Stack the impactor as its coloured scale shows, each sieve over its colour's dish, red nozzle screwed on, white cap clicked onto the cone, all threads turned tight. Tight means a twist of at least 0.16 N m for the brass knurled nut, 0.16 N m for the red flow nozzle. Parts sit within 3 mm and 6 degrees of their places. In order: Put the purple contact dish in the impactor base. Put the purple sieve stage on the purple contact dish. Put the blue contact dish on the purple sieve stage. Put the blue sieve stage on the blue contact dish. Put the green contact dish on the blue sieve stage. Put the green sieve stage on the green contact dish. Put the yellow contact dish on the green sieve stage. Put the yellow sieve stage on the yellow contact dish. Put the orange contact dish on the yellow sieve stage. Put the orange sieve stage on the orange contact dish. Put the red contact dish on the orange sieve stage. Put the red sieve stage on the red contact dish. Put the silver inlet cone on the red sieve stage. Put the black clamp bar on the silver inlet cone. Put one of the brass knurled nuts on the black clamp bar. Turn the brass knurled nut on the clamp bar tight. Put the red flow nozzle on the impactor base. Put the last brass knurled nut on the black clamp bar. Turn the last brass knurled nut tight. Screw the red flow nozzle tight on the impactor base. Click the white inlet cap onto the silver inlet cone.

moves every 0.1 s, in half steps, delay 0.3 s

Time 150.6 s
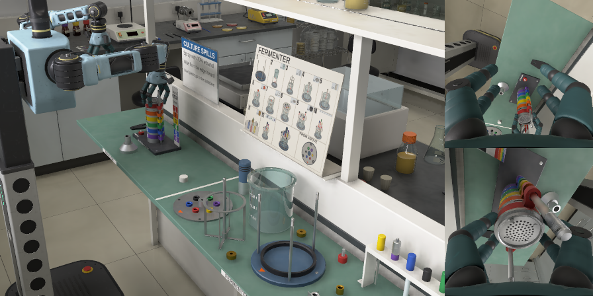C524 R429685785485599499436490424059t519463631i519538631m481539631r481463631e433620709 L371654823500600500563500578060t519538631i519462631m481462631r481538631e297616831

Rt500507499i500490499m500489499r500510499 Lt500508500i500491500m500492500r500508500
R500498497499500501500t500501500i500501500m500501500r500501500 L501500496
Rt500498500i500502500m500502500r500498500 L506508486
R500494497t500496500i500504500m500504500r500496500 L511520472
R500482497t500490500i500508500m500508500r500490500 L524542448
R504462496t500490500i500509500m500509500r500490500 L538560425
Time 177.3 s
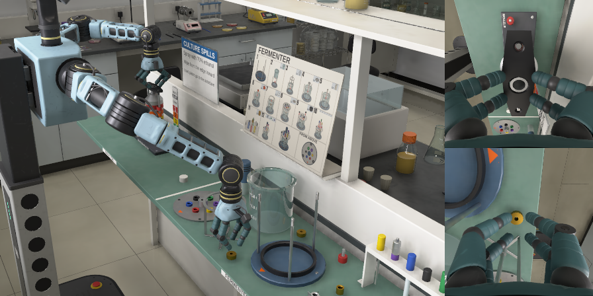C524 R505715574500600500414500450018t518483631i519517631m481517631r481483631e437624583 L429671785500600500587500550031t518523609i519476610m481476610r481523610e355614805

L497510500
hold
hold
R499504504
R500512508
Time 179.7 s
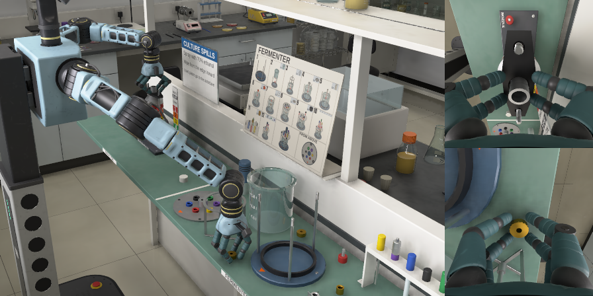C524 R505727576500600500414500450018t518483631i519517631m481517631r481483631e443629588 L429676785500600500587500550031t518523609i519476610m481476610r481523610e355616805

R497500500 Lt500498499i500503498m500503498r500498499
Rt500504500i500495500m500495500r500505500 L496500501t500501500i500499500m500499500r500501500
Rt500504500i500495500m500495500r500505500 Lt500503501i500497501m500497501r500503501
Rt500504500i500495500m500495500r500505500 L497498503t500504502i500496502m500496502r500504502
Rt500504500i500495500m500495500r500505500 L497494500t500512510i500484512m500484512r500517512
Rt500502500i500495500m500495500r500505500 L496484501t500511509i500482513m500482513r500519512
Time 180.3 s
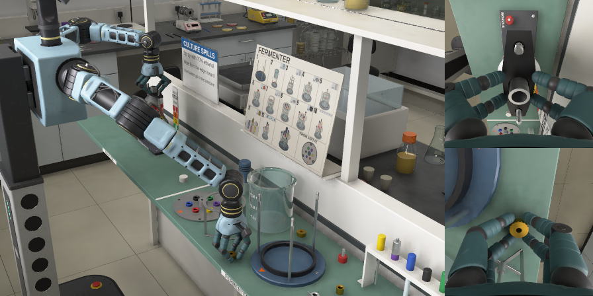C524 R505727576500600500414500450010t518487631i519512631m481512631r481488631e443629588 L429676785500600500587500550031t518524609i519476609m481476609r481523610e355616805

Ri500498499m500498499r500502499 L490470501t500510507i500489508m500489508r500511507
Rt500503498i500494497m500494497r500506497 L472452506t500504503i500497502m500497502r500503502
R497496500t500508497i500488495m500488495r500511495 L448436510i500502499m500502499r500498499
R496480501t500509497i500487494m500487494r500513494 L414432519
R496458501500500500500 L385438524
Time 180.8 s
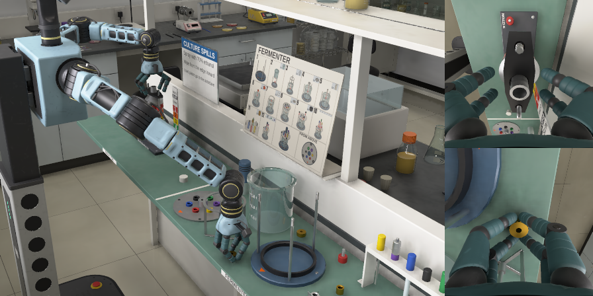C524 R505727576500600500414500450001t518490631i519508631m481508631r481493631e443629588 L429673785500600500586500550061t519537619i519460621m481460621r481540621e355615805

R497424503500498500500 L367444529
R496392501500492500500i500490495m500490495r500511495 L361450529
R499362501500480500500 L370458526
R499344499500464500500 L384464523
R499334499500452500500 L411474519
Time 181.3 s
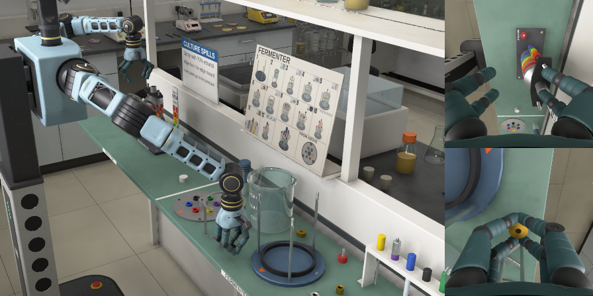C524 R505720576500600500414500449000t519495630i519503630m481503629r481497630e440626586 L409661789501600500587499550060t519538620i519462620m481462620r481538620e337613808

R499330499499444501500 L438480514
R499330501499438501500 L463490509
R497332506500434503500
R490338524500430503500
R482350550501426501500
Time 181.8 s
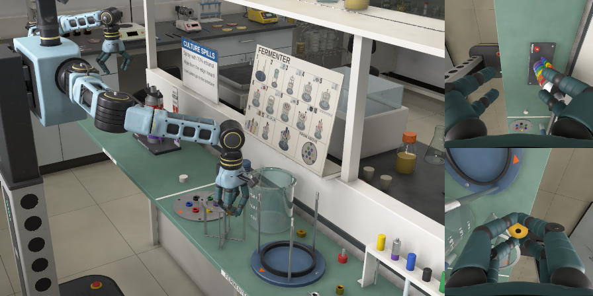C524 R505688576501600500432500427000t519495630i519503629m481503629r481497630e430621578 L390654793501600500587499550060t519538620i519462620m481462620r481538620e316615805

R469386591501422501500e500500497
R458426625501420501500e497502497
R451460649499418501500e500504497
R448480660500416503500e506502503
R447490664501414501500
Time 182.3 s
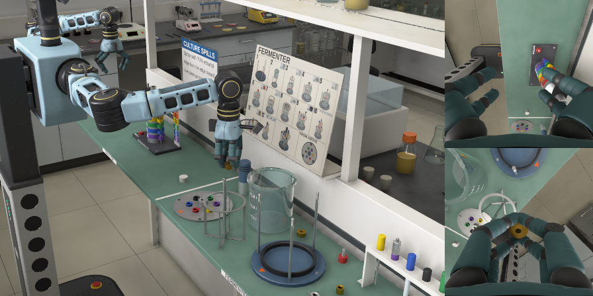C524 R502658585501600500476500403000t519495630i519503629m481503629r481497630e428619577 L389654793500600500587500550060t519538620i519462620m481462620r481538620e315616805

R447492664503412503500
R445492666503410503500
R445492666503410503500
R445494666503410503500
R445494666503410503500
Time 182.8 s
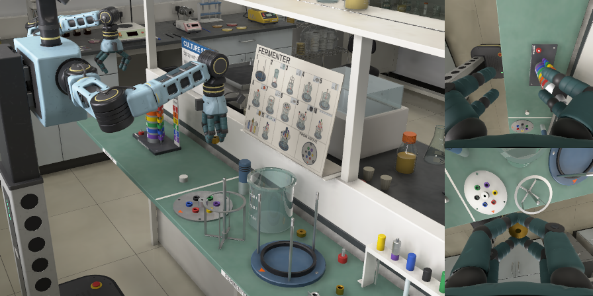C524 R492654617501600499535499406000t519495630i519503629m481503629r481497630e429619577 L389654793500600500587500550060t519538620i519462620m481462620r481538620e315616805

R445494666503410503500e575486566
R445494666501410501500
R445492666501410501500
R444494664501412501500
R444492664501414501500
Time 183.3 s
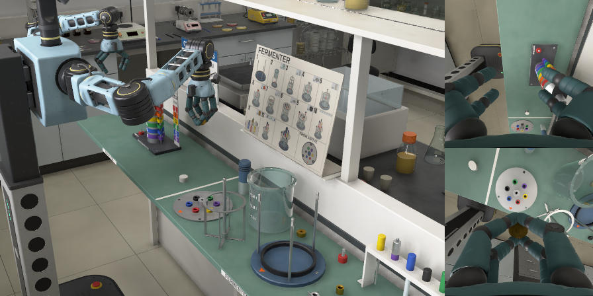C524 R482652651501600499584499445000t519495630i519503629m481503629r481497630e441618586 L389654793500600500587500550060t519538620i519462620m481462620r481538620e315616805

R444494664503416503500
R444494664503418503500e558482640
R444494664501422501500
R444494664501424501500
R444494664501428501500
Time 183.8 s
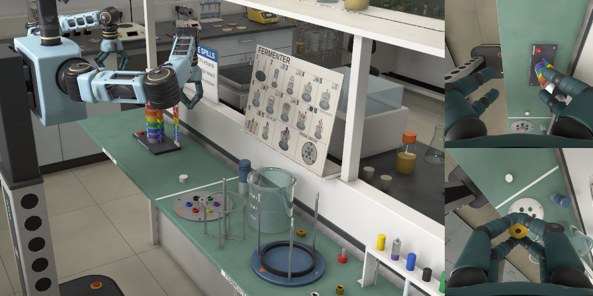C524 R471651684501600499600499503000t519495630i519503629m481503629r481497630e458614608 L389654793500600500587500550060t519538620i519462620m481462620r481538620e314616805

R444494664501432501500
R442494663501434501500
R442494663501440501500
R444494661501446501500
R445498651503460500500
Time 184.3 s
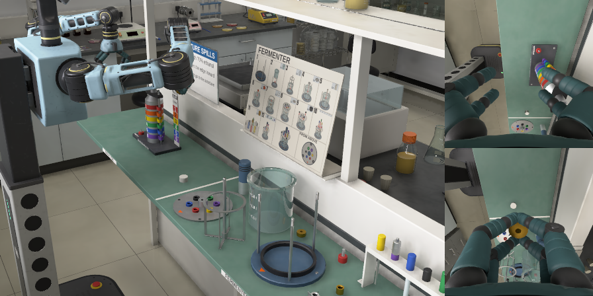C524 R461649718500600499585500552000t519495630i519503629m481503629r481497630e464611640 L389654794500600500587500550060t519538620i519462620m481462620r481538620e314616805

R452502636503474500500
R462510603
R473516569503494500500
R483516537
hold
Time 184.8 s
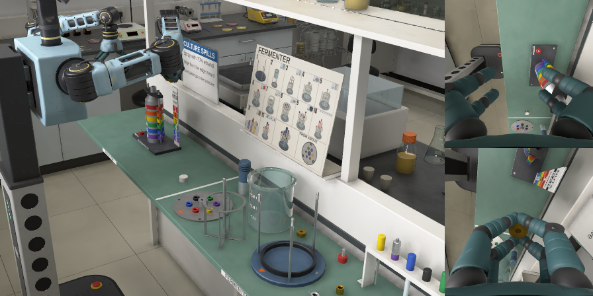C524 R451649749500600499566501575000t519495630i519503629m481503629r481497630e455609672 L388654794500600500587500550060t519538620i519462620m481462620r481538620e314616804

hold
hold
hold
hold
hold
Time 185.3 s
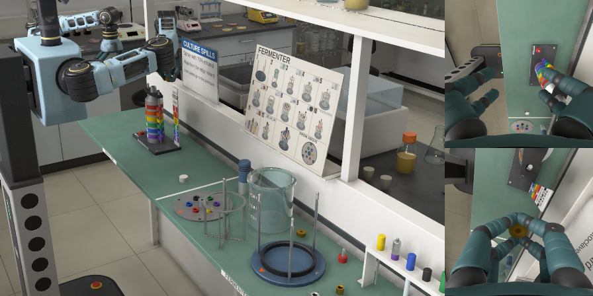C524 R448651756500600500564500577000t519495630i519503629m481503629r481497630e449609680 L389654793500600500587500550060t519538620i519462620m481462620r481538620e315616805

R500500494 L499498496
R500500492 L500496494
hold
hold
hold
hold
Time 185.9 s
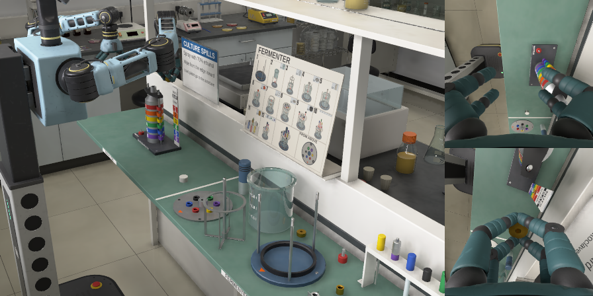C524 R448651756500600500564500577000t519495630i519503629m481503629r481497630e449609680 L388654793500600500587500550060t519538620i519462620m481462620r481538620e314616805

B500502500
B500510500
B500523499
B501535499
B501545499
B501551499
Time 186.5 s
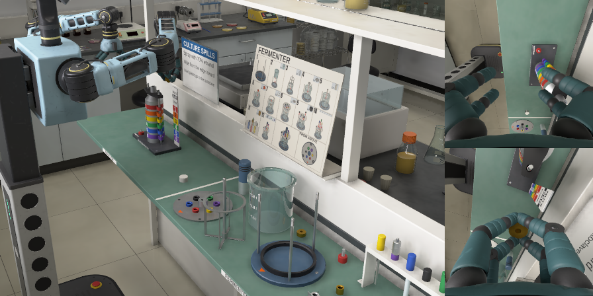C524 R448651756500600500564500577000t519495630i519503629m481503629r481497630e449609681 L388654794500600500587500550060t519538620i519462620m481462620r481538620e314616806

B500554498
B500553498
B501548499
B501541499
B501531499
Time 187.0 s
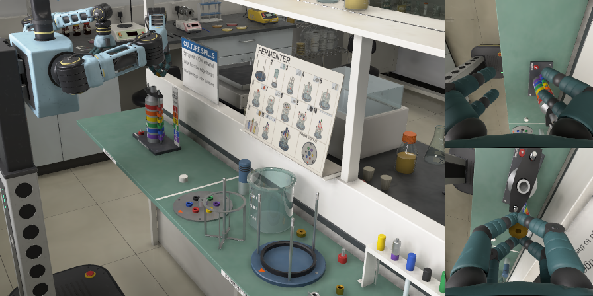C524 R436651777500600500565500576000t519495630i519503629m481503629r481497630e437609701 L377654815500600500587500550060t519538620i519462620m481462620r481538620e303616826

B500519499
hold
hold
hold
hold
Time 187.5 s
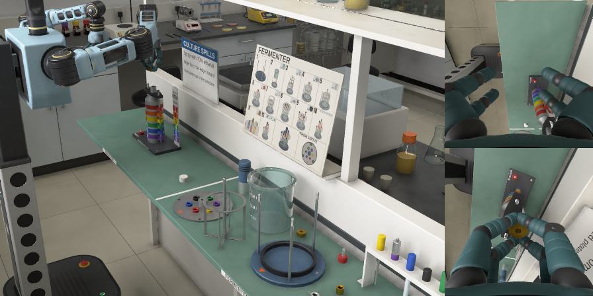C524 R427651794500600500565500576000t519495630i519503629m481503629r481497630e428609717 L367654832500600500587500549060t519538620i519462620m481462620r481538620e294616843

L496502504
hold
hold
hold
hold
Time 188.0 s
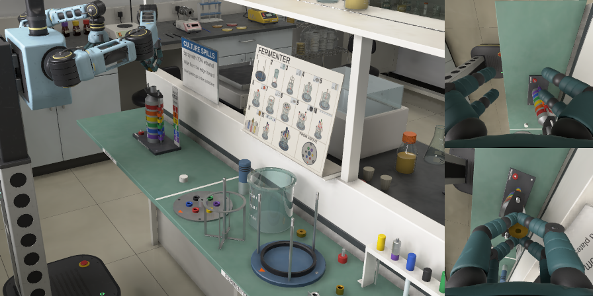C524 R427651793500600500565500576000t519495630i519503629m481503629r481497630e427609717 L368654831500600500587500549060t519538620i519462620m481462620r481538620e294616843

hold
hold
hold
hold
R499514496
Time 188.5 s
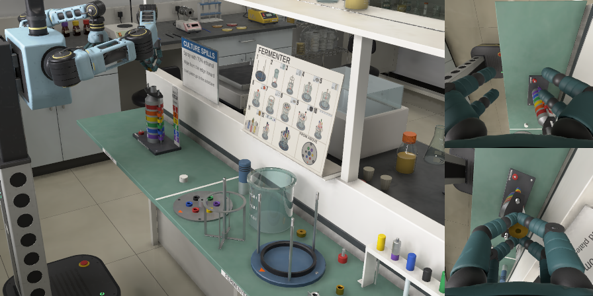C524 R427651793500600500565500576000t519495630i519503629m481503629r481497630e427609717 L368654831500600500587500549060t519538620i519462620m481462620r481538620e294616843

R497528497500498500500
R497540497
R497542497500496500500
R497530497
hold
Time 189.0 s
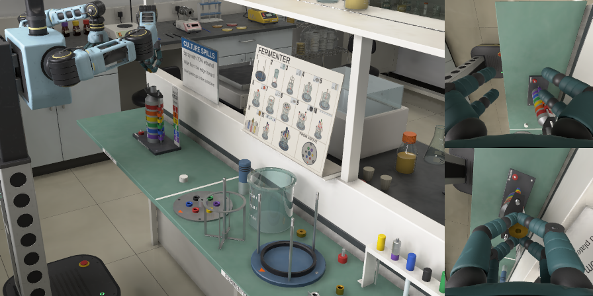C524 R427653793500600500565500576000t519495630i519503629m481503629r481497630e428610717 L368654831500600500587500549060t519538620i519462620m481462620r481538620e294616843

hold
hold
hold
R487502504
R477508511
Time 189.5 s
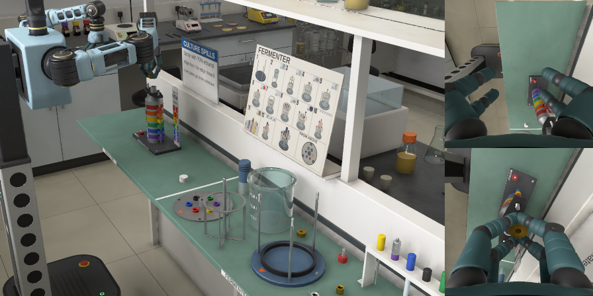C524 R427659793500600500563500577000t519495630i519503629m481503629r481497630e428613717 L368654831500600500587500549060t519538620i519462620m481462620r481538620e294616843

R473520516
R477530511
R486532506
R493528501
R497526497
R499524496
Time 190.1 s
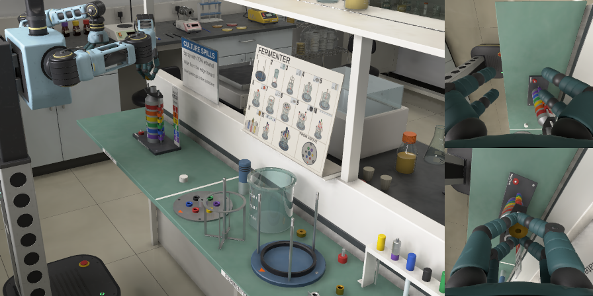C524 R423662796500600499563501577000t519495630i519503629m481503629r481497630e426614719 L367654831500600500587500549060t519538620i519462620m481462620r481538620e294616843

R499520496
R499516496
R499510496
hold
hold
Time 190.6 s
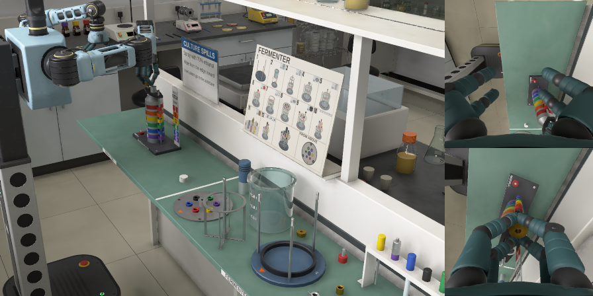C524 R422668796500600500564500577000t519495630i519503629m481503629r481497630e426617720 L368654831500600500587500549060t519538620i519462620m481462620r481538620e294616843

hold
R497500497500504500500t500512493i500481488m500480488r500520488
R497500497500510500500t500521487i500469476m500468476r500532476
R497498497500512500500t499524483i500465469m500463468r500536468
R497498497501520501500
R497500497501556501500
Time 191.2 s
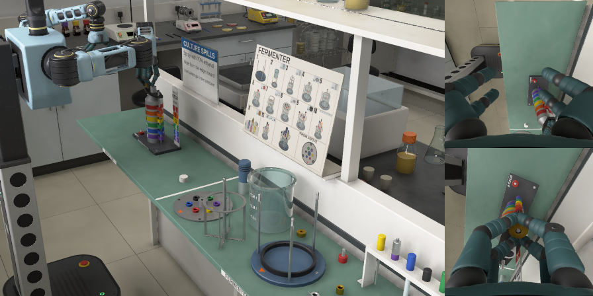C524 R423669796500600500564500577000t519496629i519502629m481503630r481497630e427618719 L368654831500600500587500549060t519538620i519462620m481462620r481538620e294616843

R497500497501598499500
R497498497501628499500
R497498497500642500500i500464468
R497498497500646500500
R499498499500648500500
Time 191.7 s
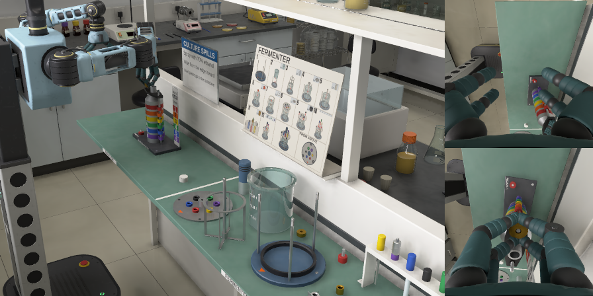C524 R423669796500600500583501556000t519496629i519502629m481503630r481497630e427618719 L368654831500600500587500549060t519538620i519462620m481462620r481538620e294616843

R499498499501650499500
R499498499501650499500
R499498499501650499500
R499498499500648500500
R499498499500648500500
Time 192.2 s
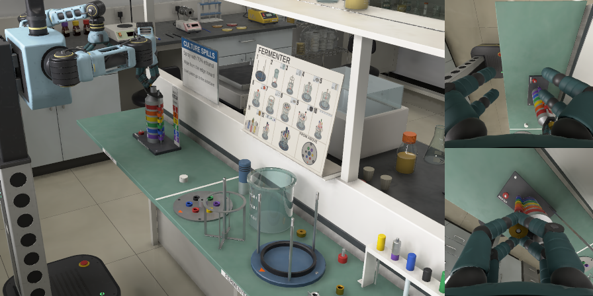C524 R422669796500600499591500458000t519496628i519502630m481503630r481497630e426617720 L368654831500600500587500549060t519538620i519462620m481462620r481538620e294616843

R499498499500648500500
R499498499501648499500
R499498499501650499500
R499498499501650499500
R500498497500650500500
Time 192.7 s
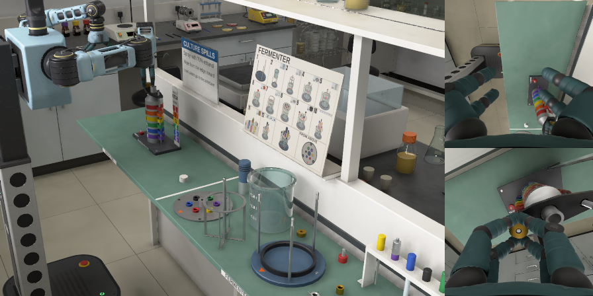C524 R422669796499600499508499400000t519497628i519503630m481504630r481497630e426617720 L368654831500600500587500549060t519538620i519462620m481462620r481538620e294616843

R500498497500648500500t499522485
R500498497500648500500
R500498497500648500500
R500498497500648500500i500462466
R500498497500648500500
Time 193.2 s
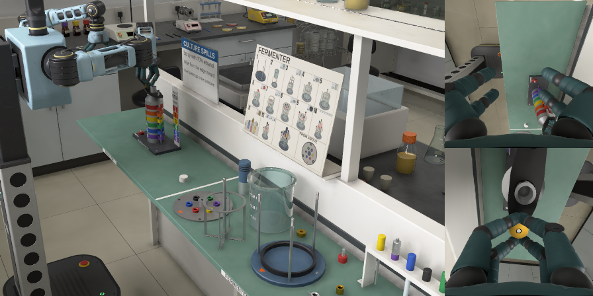C524 R422669796500600500417500444000t519497628i519504630m481503630r481497630e427617719 L368654831500600500587500549060t519538620i519462620m481462620r481538620e294616843

R499498499500648500500
R499498499500648500500
R499498499500640500500
R499498499500600500500
R499498499500556500500
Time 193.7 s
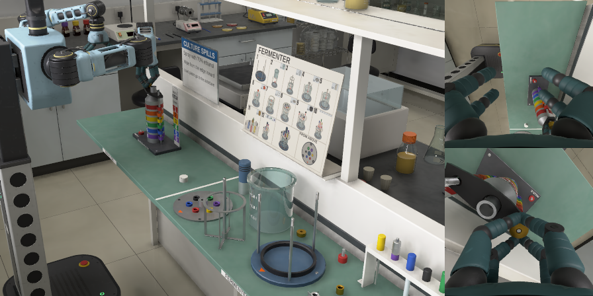C524 R422669796500600500411500545000t520498627i519504631m481503630r481498630e427616719 L368654831500600500587500549060t519538620i519462620m481462620r481538620e294616843

hold
hold
hold
Ri500460464
R499498499500496500500t499519488i500463469m500466472r500534472
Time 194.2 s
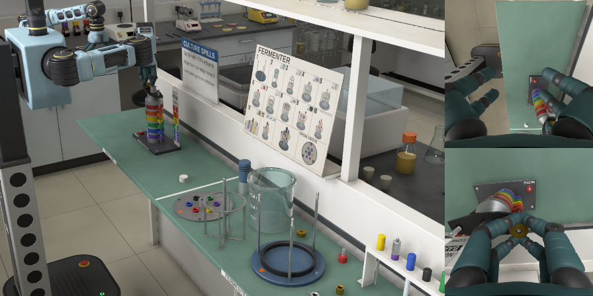C524 R422669796500600500457500590000t520498627i519505632m481503630r481497630e426616720 L368654831500600500587500549060t519538620i519462620m481462620r481538620e294616843

R499498499500492500500t499507496i500479485m500482488r500518487
R499496499500488500500t499493502i500501497m500503499r500496499
R497496497500486500500t499487504i500510500m500512502r500488501
R499494496500462500500t499487504m500514503r500487502
R500496494500420500500t499490503i500511502m500514503r500488502
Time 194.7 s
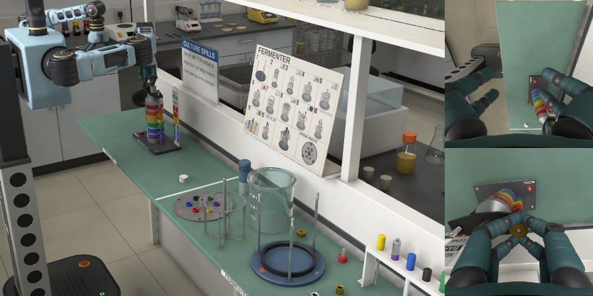C524 R422669796500600500456500590000t520498627i519505631m481503629r481497630e426616720 L368654831500600500587500549060t519538620i519462620m481462620r481538620e294616843

R500498494500382500500t500496501i500505501m500506501r500494501
R499500496500360500500t500499500i500502500m500501500r500499500
R499500499500352500500t500501500
R499500499500350500500i500499500
R500498497500348500500r500501500
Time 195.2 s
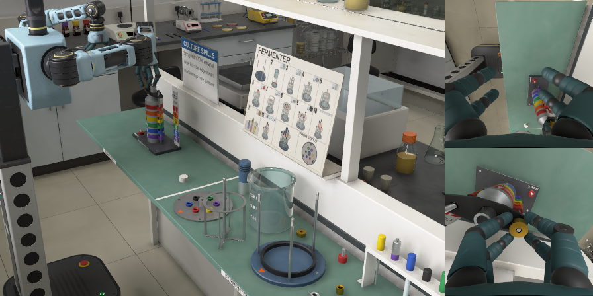C524 R422669796500600500419500559016t519483632i519516631m481517632r481483631e427616719 L368654831500600500587500549060t519538620i519462620m481462620r481538620e294616843

R499498496500348500500r500501500
R499498496500348500500
R499498496500350500500
R499498496500350500500
R500500497500350500500
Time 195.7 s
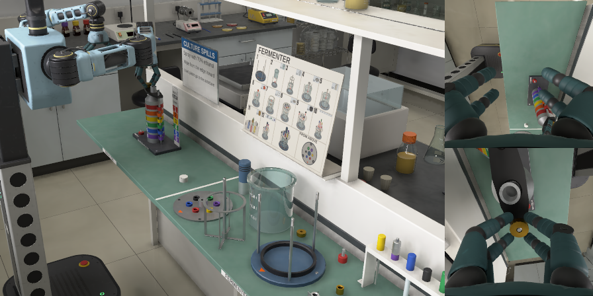C524 R422669796500600499410500457014t519484632i519515631m481516631r481484631e426616720 L368654831500600500587500549060t519538620i519462620m481462620r481538620e294616843

R500500497500348500500
R500500497500348500500
R497498497500348500500
R497498497501350501500
R499498496501350501500
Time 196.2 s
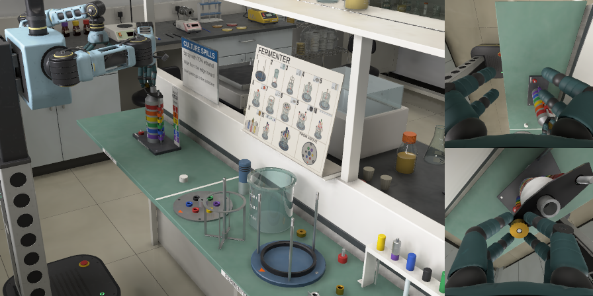C524 R423669796500600499495499400014t519484632i519515631m481516631r481485631e426617720 L368654831500600500587500549060t519538620i519462620m481462620r481538620e294616843

R499498496500350500500
R499498496500348500500
R500500497500348500500
R500500497500350500500
R500500497500350500500
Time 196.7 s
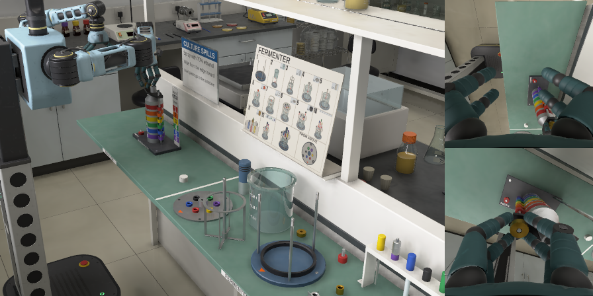C524 R422669796500600500586500449014t519484632i519515631m481516631r481485631e427617719 L368654831500600500587500549060t519538620i519462620m481462620r481538620e294616843

R499498496500350500500
R499498496500348500500
R499498496500348500500
R500498497499348501500
R500498497499376501500
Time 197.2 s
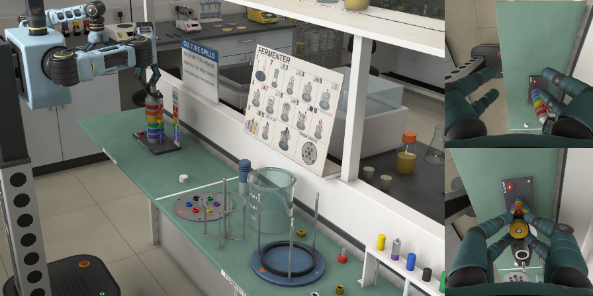C524 R422669796500600500586500551014t519484632i519515631m481516631r481485631e427617719 L368654831500600500587500549060t519538620i519462620m481462620r481538620e294616843

R500500497500422500500
R499500496500464500500
hold
hold
hold
